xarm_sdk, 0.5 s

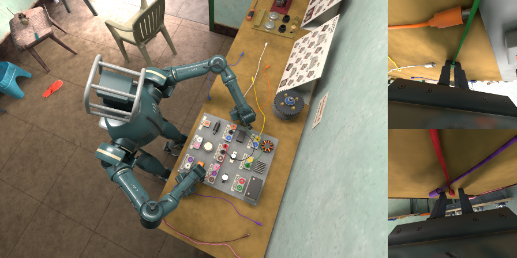R 322 -244 16, -41 -62 -67, 83 -55 1, 27. L 446 323 16, -42 46 -78, -74 -67 0, 10. Base. Camera 555 -267 1231, -22 30 -93, 91 39 -9
right.set_servo_cartesian([322.5, -243.6, 15.6, 179.2, 47.7, 55.7])
right.set_gripper_position(212)
left.set_servo_cartesian([446.2, 323.1, 15.6, 179.9, 38.7, -47.7])
left.set_gripper_position(78)
base.move(0.0, 0.0, 0.0)

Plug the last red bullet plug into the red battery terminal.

right.set_servo_cartesian([322.8, -243.4, 12.5, 179.5, 47.2, 55.9])
right.set_gripper_position(3)
left.set_servo_cartesian([446.7, 324.0, 12.7, 179.9, 38.5, -47.7])
left.set_gripper_position(1)
base.move(0.0, 0.1, 0.0)
